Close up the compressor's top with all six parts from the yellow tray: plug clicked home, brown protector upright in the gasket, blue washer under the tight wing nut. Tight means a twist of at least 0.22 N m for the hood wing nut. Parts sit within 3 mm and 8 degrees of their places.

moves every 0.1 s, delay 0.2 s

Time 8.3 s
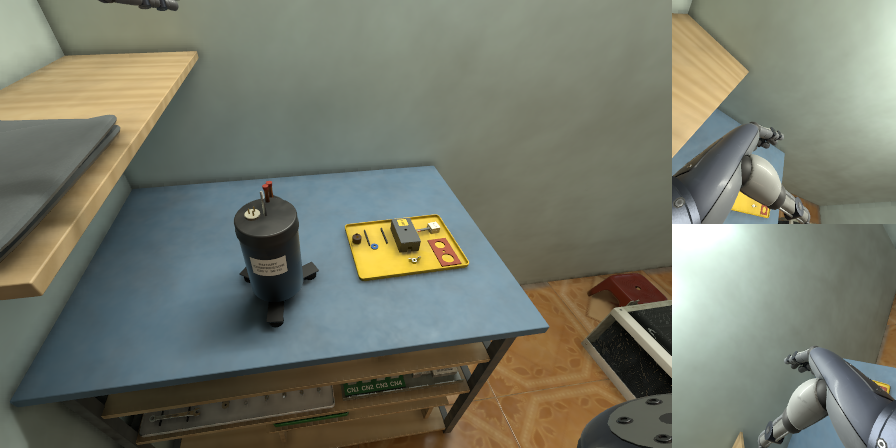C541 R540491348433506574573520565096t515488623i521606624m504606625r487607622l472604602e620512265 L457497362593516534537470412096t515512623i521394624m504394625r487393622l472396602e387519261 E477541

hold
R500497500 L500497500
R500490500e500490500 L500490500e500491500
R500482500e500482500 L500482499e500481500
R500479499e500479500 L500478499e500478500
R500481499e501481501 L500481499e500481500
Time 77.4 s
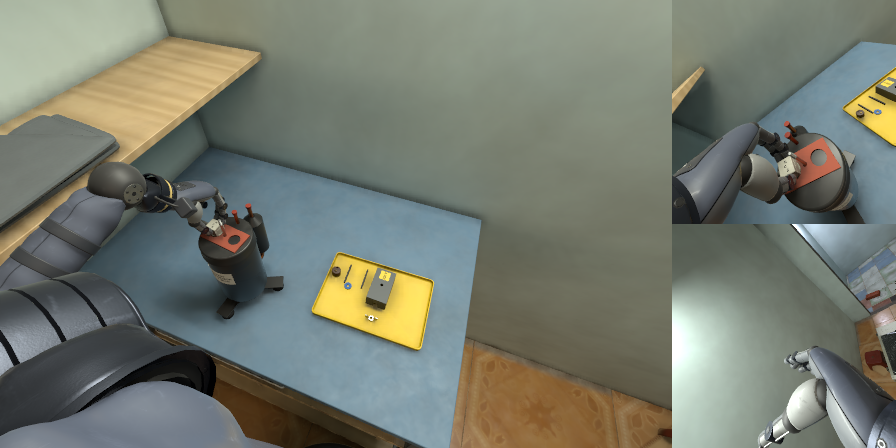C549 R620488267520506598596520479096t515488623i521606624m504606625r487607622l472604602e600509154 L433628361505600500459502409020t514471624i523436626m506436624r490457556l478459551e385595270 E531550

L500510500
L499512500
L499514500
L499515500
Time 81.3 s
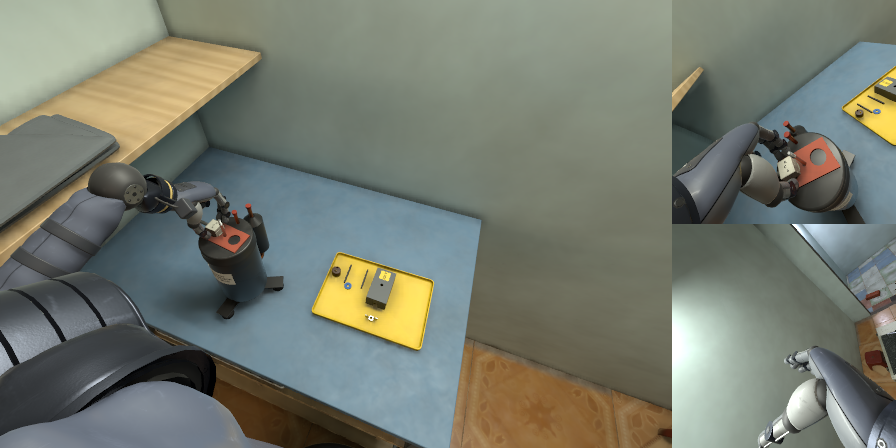C550 R620488267520506598596520479096t515488623i521606624m504606625r487607622l472604602e601509154 L433628361505600499458501409034t515478624i523428626m506429625r490459565l478461557e385595270 E531550

L500486500l500500501
L501473499500500501500
L508464498502500501500
L520464495505501501500
L538480492510501502500
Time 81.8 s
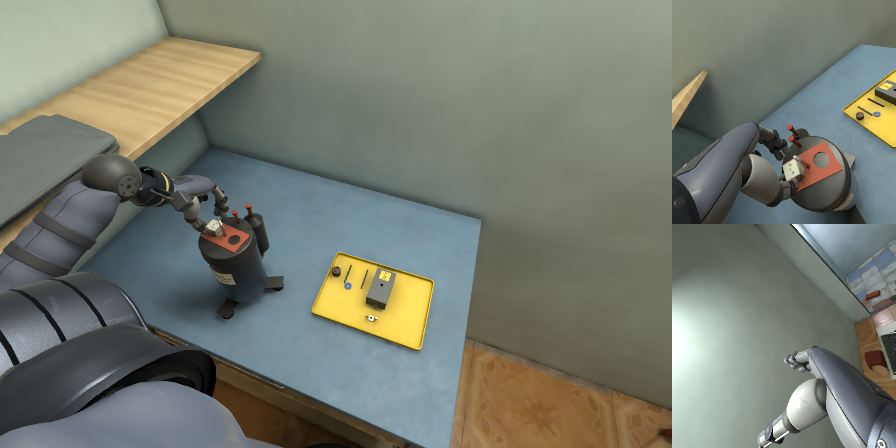C550 R620487267520506598596520479096t515488623i521606624m504606625r487607622l472604602e601509154 L434620360504600500458502409034t515478624i523428626m506429625r490459566l479461559e384593272 E531550

L552499490515501502500
L555513492516502500500
L551521496515503498500
L547528501514503497500
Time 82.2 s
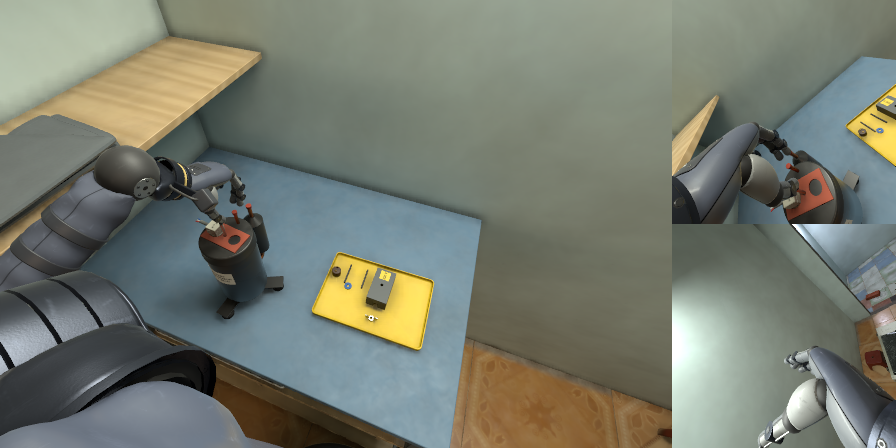C550 R620487267520506598596520479096t515488623i521606624m504606625r487607622l472604602e601509154 L448614358502599514457513411034t515478624i523428626m506429625r490459566l479461559e385595274 E531550

L544534505511503496500
L542540510506504496500
L540545513501504497500
L537548516495504500500
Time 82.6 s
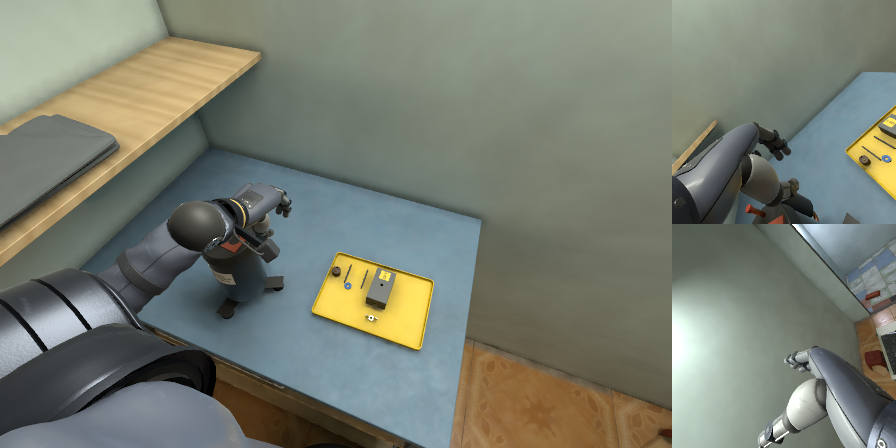C549 R620487267520506598596520479096t515488623i521606624m504606625r487607622l472604602e600509154 L469625359506594533454532417034t515478624i523428626m506429625r490459566l479461559e396608272 E531550

L534550517489505502500
L533551517483505504500
L531551514480504506500
L526551509482504506500
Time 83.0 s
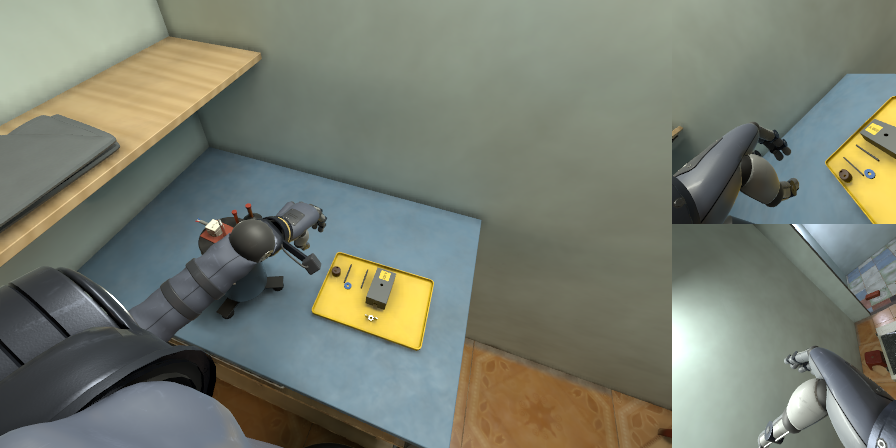C549 R620488267520506598596520479096t515488623i521606624m504606625r487607622l472604602e600509154 L488647366508597523448524418034t515478624i523428626m506429625r490459566l479461559e413618285 E531550

L520549504487504505500
L510540500494502503500
L502528499
L498515499500500500500
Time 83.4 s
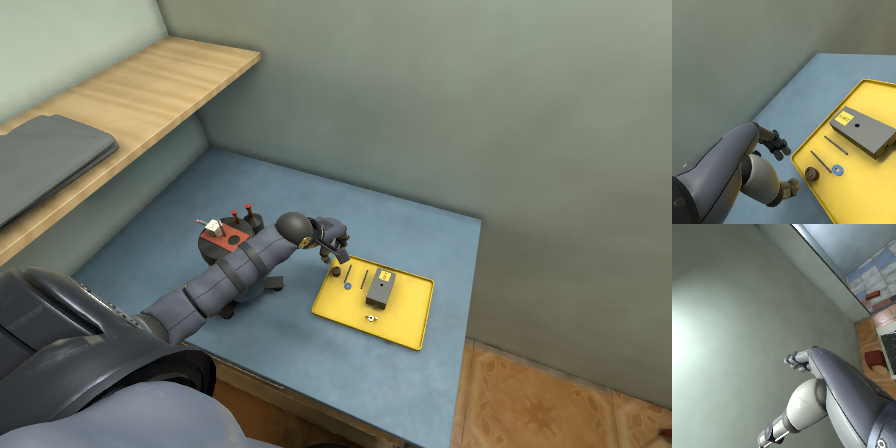C550 R620488267520506598596520479096t515488623i521606624m504606625r487607622l472604602e600509154 L498667368501600501443501418034t515478624i523428626m506429625r490459566l479461559e424619293 E531550

hold
hold
hold
L501504500
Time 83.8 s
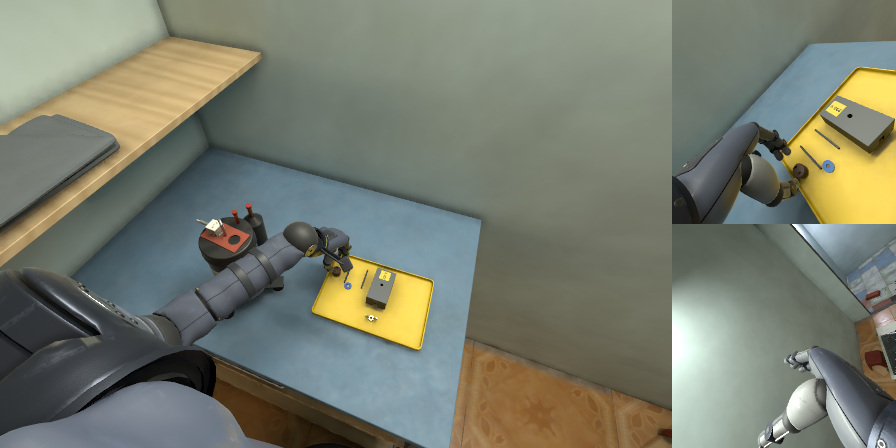C549 R620487267520506598596520479096t515488623i521606624m504606625r487607622l472604602e601509154 L498674368500600500442500418034t515478624i523428626m506429625r490459566l479461559e426620293 E531550

L501509500
L501514500
L500516500
L500515500
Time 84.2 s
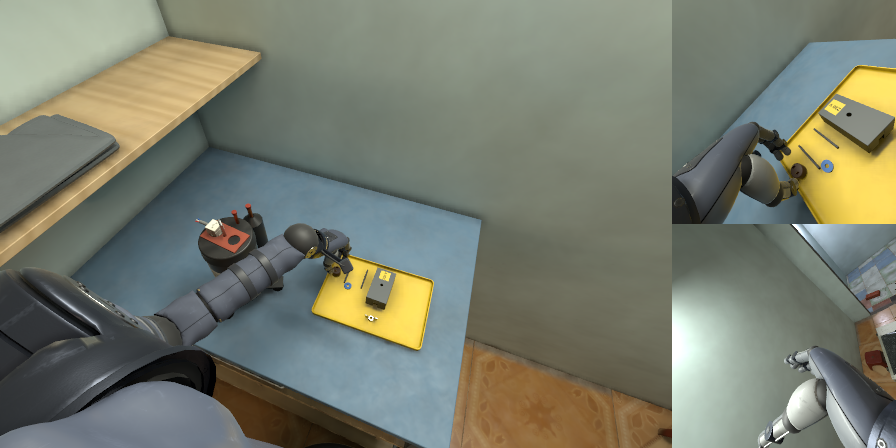C549 R620488267520506598596520479096t515488623i521606624m504606625r487607622l472604602e600509154 L498677368500600500442500418034t515478624i523428626m506429625r490459566l479461559e427621293 E531550

L500511500
L500507500
L500505500
L500503500
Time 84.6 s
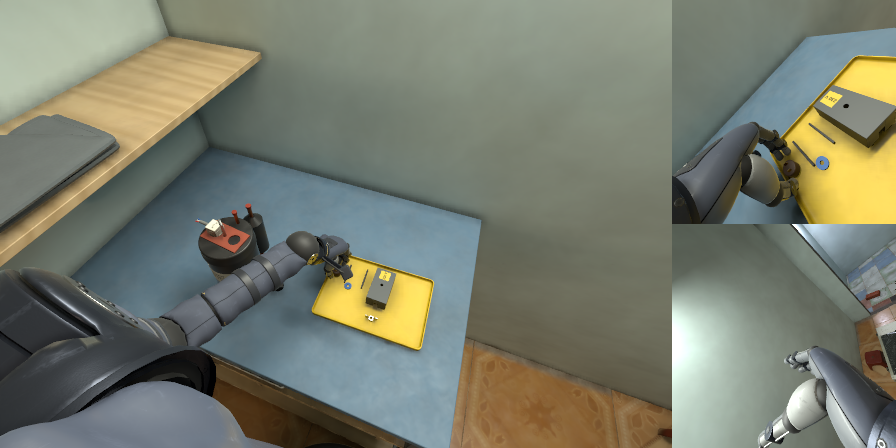C550 R620488267520506598596520479096t515488623i521606624m504606625r487607622l472604602e600509154 L499683368500600500442500418034t515478624i523428626m506429625r490459566l479461559e428622292 E531550

L500502500
hold
hold
hold
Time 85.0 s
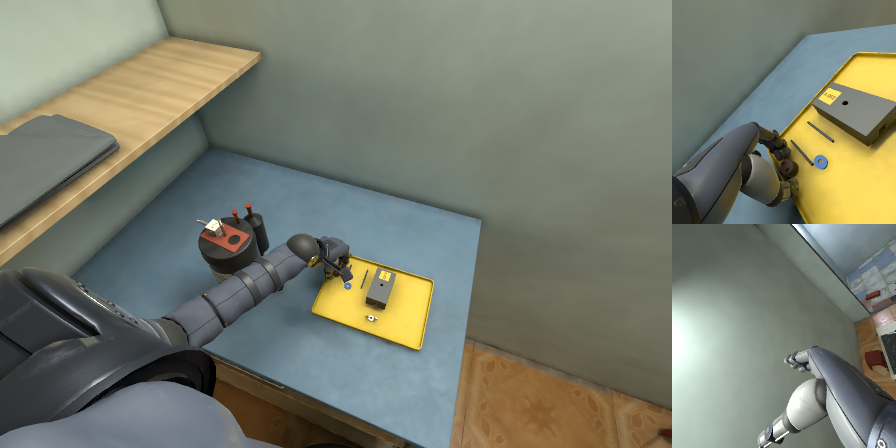C549 R620488267520506598596520479096t515488623i521606624m504606625r487607622l472604602e600509154 L499684368500600500442500418034t515478624i523428626m506429625r490459566l479461559e429622292 E531550

Lt500495500i500507499m500505500
hold
Lt500495500m500505500
Lt500496500i500505500m500505500
Lt500496500m500505500
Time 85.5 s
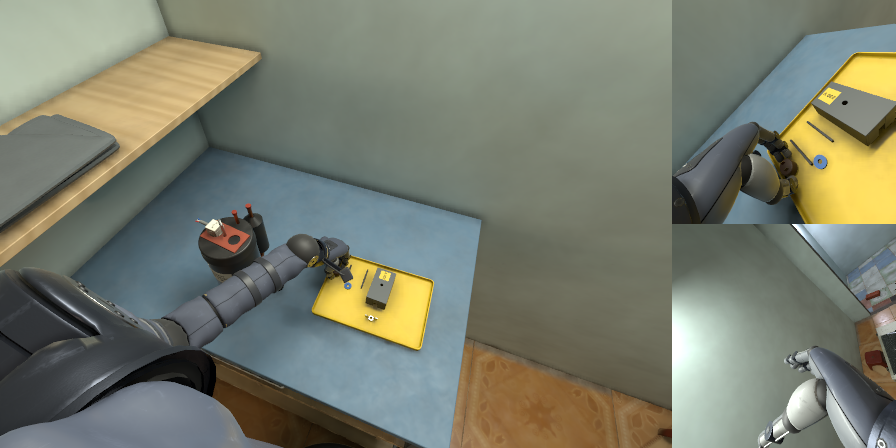C550 R620488267520506598596520479096t515488623i521606624m504606625r487607622l472604602e600509154 L499684368500600500442500418024t515473624i523435625m506433625r490459566l479461559e429622292 E531550

Lt500496500i500504500m500505500
Lt500499500i501500500m500501500
Lt500493498i500503499m500503498r500500499
Lt501486496i499506498m500506497r500500497l500500498
Lt501482494i498508497m500508496l501500497
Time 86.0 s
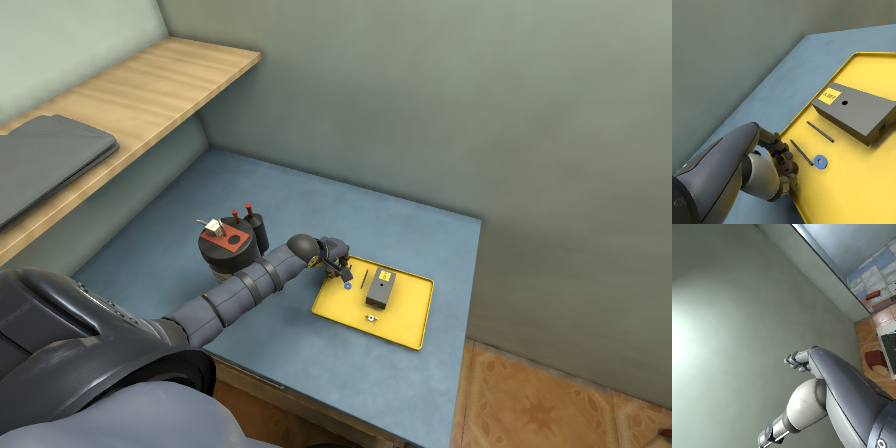C549 R620488267520506598596520479096t515488623i521606624m504606625r487607622l472604602e600509154 L499684368500600500442500418019t515472625i524437626m506437626r490459566l479461559e429622292 E531550

Lr500500497
Li499509498m499509497r500500497l501499498
Ll500500498
Lr500500497l500500498
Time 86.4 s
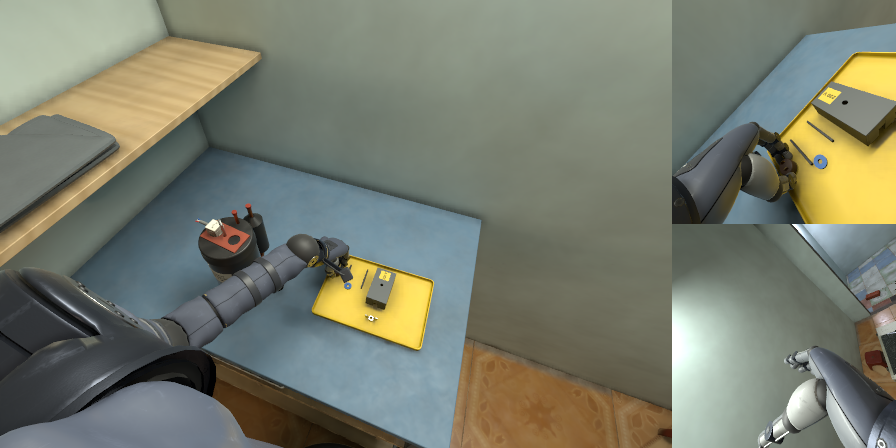C550 R620488267520506598596520479096t515488623i521606624m504606625r487607622l472604602e600509154 L499684368500600500442500418017t516469624i523438625m507437625r490460563l479461556e429622292 E531550

hold
L500499500i498508497r500500497l500499498
L500496500
L500491500
